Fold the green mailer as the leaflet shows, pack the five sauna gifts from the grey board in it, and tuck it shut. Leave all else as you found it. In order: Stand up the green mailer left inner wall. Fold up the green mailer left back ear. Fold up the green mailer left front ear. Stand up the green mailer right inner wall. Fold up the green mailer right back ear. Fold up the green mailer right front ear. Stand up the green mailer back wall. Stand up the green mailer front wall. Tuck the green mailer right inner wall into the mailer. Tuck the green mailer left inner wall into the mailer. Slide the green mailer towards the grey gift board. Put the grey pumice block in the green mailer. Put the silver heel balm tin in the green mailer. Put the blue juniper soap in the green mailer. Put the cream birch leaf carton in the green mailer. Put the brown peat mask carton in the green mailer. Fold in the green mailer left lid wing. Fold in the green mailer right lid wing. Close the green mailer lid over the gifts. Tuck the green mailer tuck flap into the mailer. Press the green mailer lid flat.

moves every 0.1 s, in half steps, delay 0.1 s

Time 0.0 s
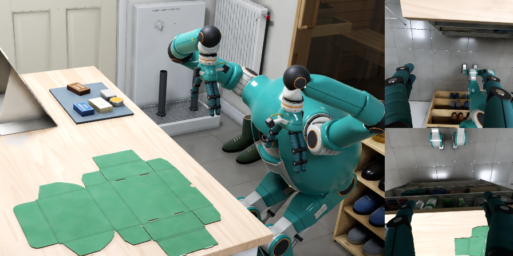C527 R521698687500600500548500412126t500425646i512574647m488574647e499674749 L577695599500600500452500588126t500575645i512426647m488426647e643667613

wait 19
R500496500 L500496500
R500490500e503490501 L500490500e501490502
R503480501e505478502 L503480501e503478503
R503470501e506468504 L503470501e504466505
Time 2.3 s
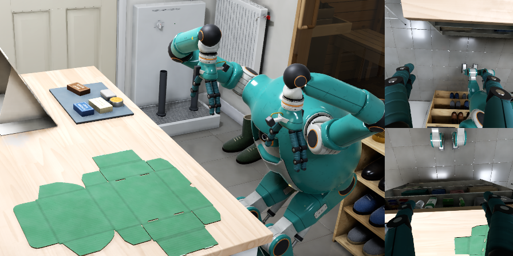C527 R521696687500600500548500412126t500425646i512574647m488574647e500673749 L577693599500600500452500588126t500575645i512426647m488426647e643666613

R500462500e508462504 L501462502e503458507
R500454500e509458501 L500454500e502452510
R500448500e511454500 L500448500e500448513
R500450500499500503500e511454502 L500450500498500501500e500448513
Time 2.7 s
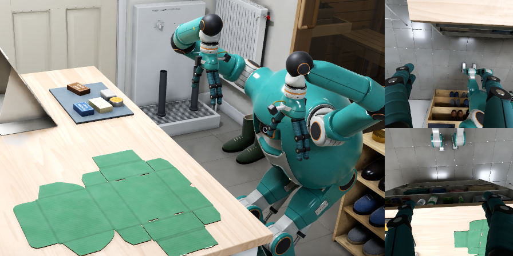C527 R521686687500600500548500412126t500425646i512574647m488574647e501665750 L577684600500600500452500588126t500575645i512426647m488426647e644657615

R500458500e510458503 L500456500e502454510
R500460500500500500500e507460502 L502460499e503458507
R500458500e507458502 L500458500501500502500e503454507
R502456499e508456504 L500456500e502452510
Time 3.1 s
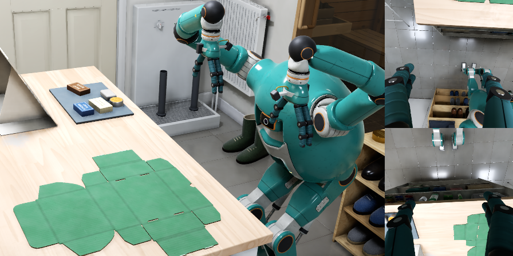C527 R521678687499600499548500412126t500425646i512574647m488574647e503655750 L577675600500600499452501588126t500575645i512426647m488426647e644646617

R502460499e507458502 L500460500e501454508
R500460500e507460502 L500458500e501454508
R500454500e508456504 L502454499e502452510
R501456502e508456504 L502458499e502450510
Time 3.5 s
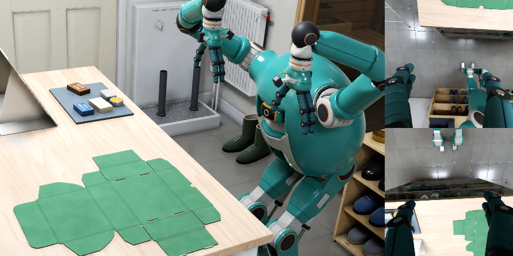C527 R522667687500600499548500412126t500425646i512574647m488574647e505646751 L577664600499600499452500588126t500575645i512426647m488426647e644636619

R501458502e508458504 L501458502e502450512
R500460500499500503500e508458504 L501458502e504450511
R502454499e511456502 L502454499498500501500e504448511
R503456501e511456502 L502456499e505448513
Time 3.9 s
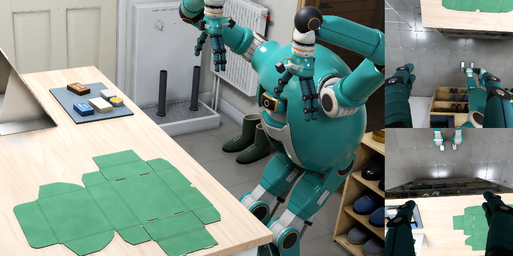C527 R522659688499600499548500412126t500425646i512574647m488574647e507636751 L577656600499600499452500588126t500575645i512426647m488426647e644625622

R501460502e512458504 L503460501e503448514
R500460500e512460504 L500460500e503448514
R502458499e514458503 L500458500501500502500e504444516
R502456499e517456504 L502456499e503440520
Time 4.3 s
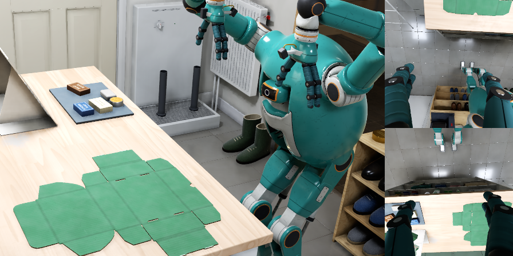C527 R522649688498600499548500412126t500425646i512574647m488574647e510627752 L578646600499600499452501588126t500575645i512426647m488426647e644613625

R500458500e519458506 L502458499e501440521
R500460500e524458506 L500460500498500501500e498440524
R497468499e526462505 L497466499e495444526
R497478499e526468507 L497478499500500500500e491452522
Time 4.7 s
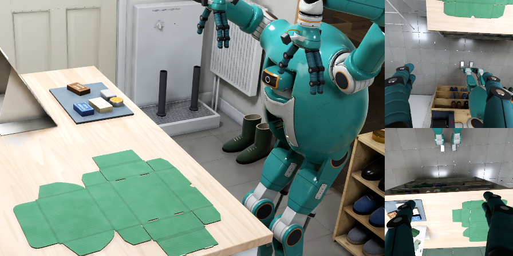C527 R522638688498600499548500412126t500425646i512574647m488574647e514617753 L578636600498600498452501588126t500575645i512426647m488426647e644600629

R495488498501500497500e523478504 L497488497501500497500e490470512
R494500496 L494498496e490492502
R494510496501500497500 L494508496
L497504499500500500500
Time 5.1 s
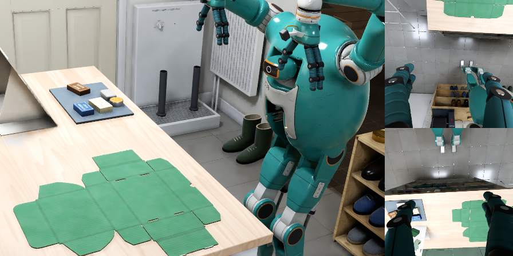C527 R521637687500600500548500412126t500425646i512574647m488574647e519612754 L577635599500600500452501588126t500575645i512426647m488426647e642593632

L503492501
hold
hold
R500488500t500508500i500492500m500492500 L500488500t500492500i500509500m500509500
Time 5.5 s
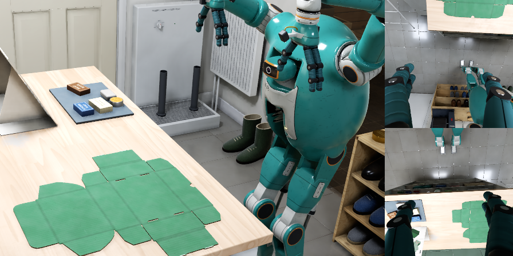C527 R521637687500600500548500412126t500425646i512574647m488574647e519613753 L577634599500600499452500588126t500575645i512426647m488426647e642593632

R498480501t500512500i500488500m500488500e511482500 L500480500t500488500i500512500m500512500e495502498
R500482500t500511500i500489500m500489500e510482503 L500484500t500489500i500511500m500511500
Rt500505501i500497501m500497501 Lt500491499i500511499m500511499
Rt500498500i500499500m500499500 Lt500493500i500511500m500511500
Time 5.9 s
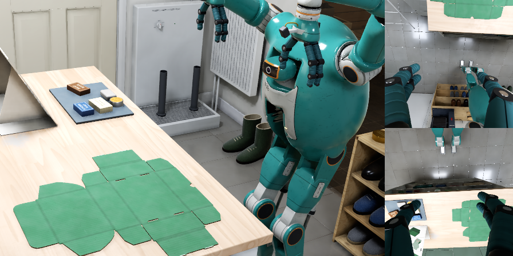C527 R521635687500600500548500412109t500436646i512562647m488562647e520610753 L576632599500600499452500588109t500564646i512438647m488438647e641594632

Rt500499499i500499499m500499499 Lt500494500i500511500m500511500
Rt500501499i500498499m500498499 Lt500494500i500512500m500512500
Rt500506500i500497500m500497500 L503498501t500493500i500511499m500511499
R503498501t500518502i500488502m500488502 Lt500493500i500505500m500505500
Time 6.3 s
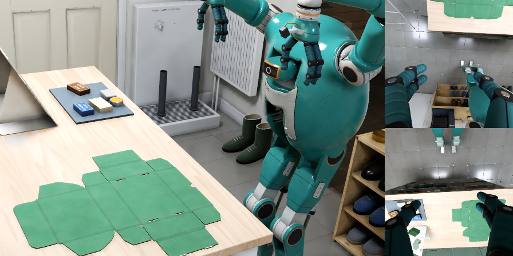C527 R521635687500600500548500412108t500436646i512561647m488561647e520610753 L576632599500600499452500588090t500557646i512449647m488449647e641594632

Rt500501500i500501500m500501500 Lt500492500i500504499m500504499
Ri500502499m500502499 Lt500491498
R500498500 Lt500497500i500507499m500507499
Ri500503499m500503499 Li500501499m500501499
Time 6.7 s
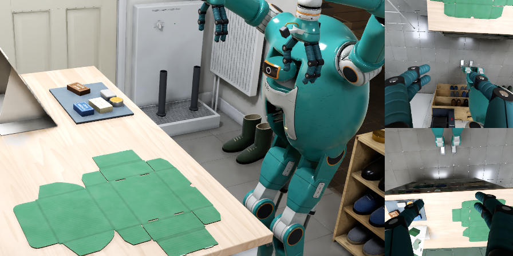C527 R521635687500600500548500412102t500440646i512559647m488559647e520610753 L577632599500600499452500588072t500546645i512457646m488457646e641594632

Lt500498501i500502500m500502500
Lt500497499i500498500m500498500 B500501500
Li500498500m500498500 B502503499
B504506497
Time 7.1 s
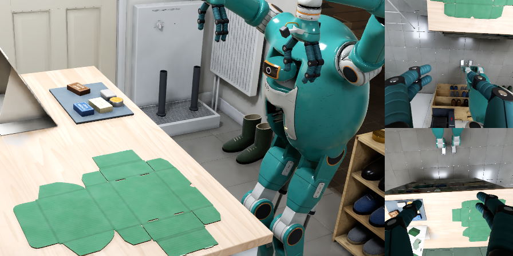C527 R521634687500600500548500412105t500438646i512561646m488561646e520610753 L577632599500600499452501588069t500545646i512459645m488459645e641594632

B507510495
B509514494
B511517493
B512520492
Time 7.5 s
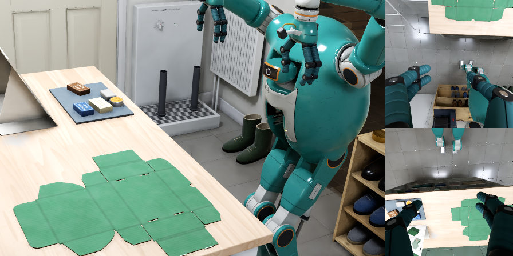C527 R520634684500600500547500412106t500438646i512561646m488561646e520610750 L574632595500600499453501588069t500544644i512457645m488457645e639594626

B514523491
B516525490
B518528488
B520530487
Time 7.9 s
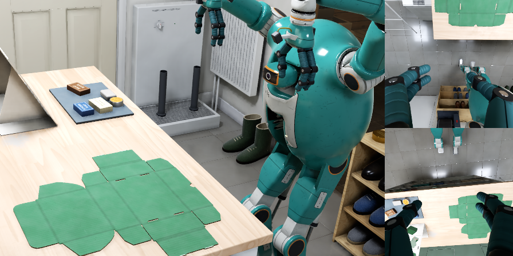C527 R518634674500600500544500410106t500438646i512561646m488561646e520610741 L569632583500600499456501590069t500544644i512457645m488457645e636594614

B521532487
B521534486
B522535485
B523536485
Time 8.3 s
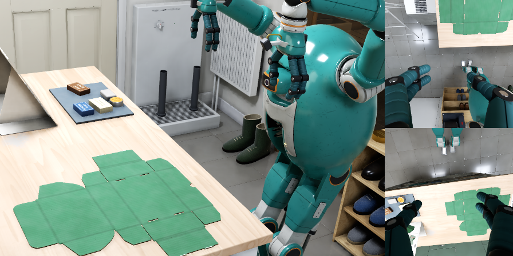C527 R514634661500600500540500408106t500438646i512561646m488561646e519610728 L561632568500600499460501592069t500544644i512457645m488457645e629594597

B524537485
B525538484
B525538484
B525538484
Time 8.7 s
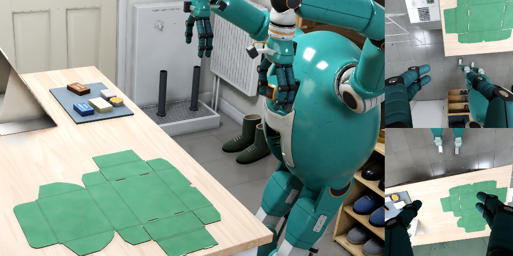C527 R509634648500600500536500407106t500438646i512561646m488561646e517610714 L553632553500600499464501593069t500544644i512457645m488457645e621594577

B524537484
B523537484
B523536485
B522534486
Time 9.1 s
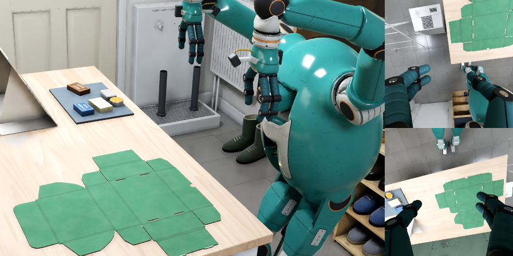C527 R503634634500600500531500405106t500438646i512561646m488561646e514610699 L542632537500600499469501595069t500544644i512457645m488457645e612594558

B521532486
B520531487
B519529488
B517527489
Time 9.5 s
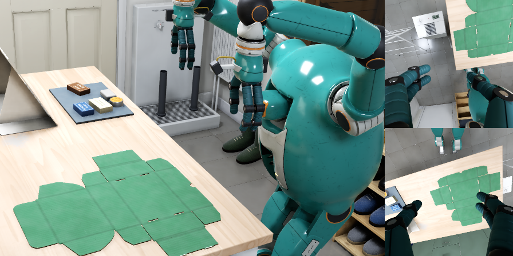C527 R497634620500600500527500404106t500438646i512561646m488561646e511610686 L531632522500600499473501596069t500544644i512457645m488457645e603594541

B515524490
B513521491
B511518493
B510515494
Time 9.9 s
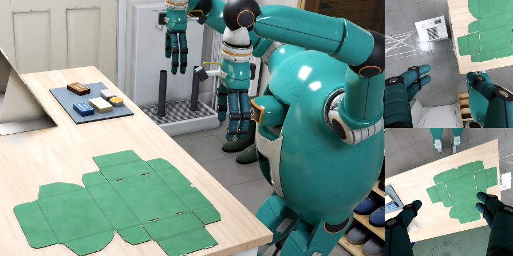C527 R493634611500600500524500403106t500438646i512561646m488561646e509610677 L524632512500600500476500597069t500544644i512457645m488457645e596594529

B508511495
B505508496
B503505498
hold
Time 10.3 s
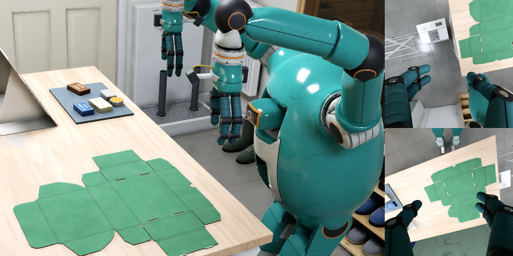C527 R490634608500600500523500403106t500438646i512561646m488561646e507610672 L521632508500600500477500597069t500544644i512457645m488457645e592594523

hold
hold
hold
hold
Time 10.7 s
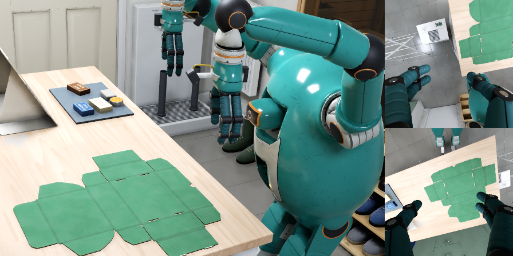C527 R491634608500600500523500403106t500438646i512561646m488561646e507610672 L521632508500600499477501597069t500544644i512457645m488457645e592594522

hold
hold
L499502503503498501500
L496508506506498504500
L493512509508496505500
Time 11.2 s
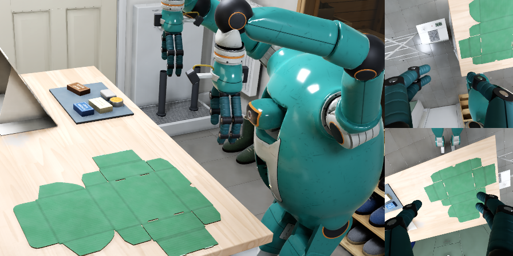C527 R491634608500600500523500403106t500438646i512561646m488561646e507610672 L521632508499600500477500597069t500544644i512457645m488457645e592594522

L492514512511494507500e507500497
L489518517516492509500e509498496
L487522522521488509500e515502494
L485524523524486512500e515506488
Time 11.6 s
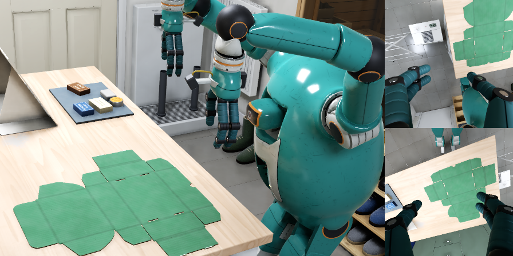C527 R491634608500600500523500403106t500438646i512561646m488561646e507610672 L519635511494599509473490596069t500544644i512457645m488457645e593594521

L484528525528482513500e518508485
L481524529533478513500e522508483
L480522533537474514500e522508483
L478524534541470512500e521512482
